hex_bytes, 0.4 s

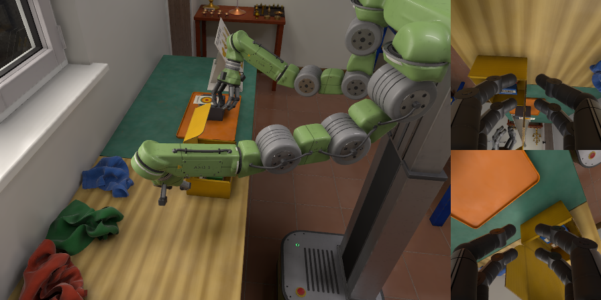R 4 701 1177, -23 91 -36, 74 -8 -67, 24, tips 18 -20 147, 18 20 146, -18 20 147, -18 -19 147. L -136 712 741, 10 81 57, -99 4 12, 24, tips 19 20 147, 18 -20 146, -18 -20 147, -18 20 146. Base. Camera 877, 1 62 78, 100 -2 0

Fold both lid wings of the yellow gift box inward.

65955C90257B6A02C6CEA8008008008008008008008008008008008007FC80E807800800800CF9800800800800800800800800800800800800800800800
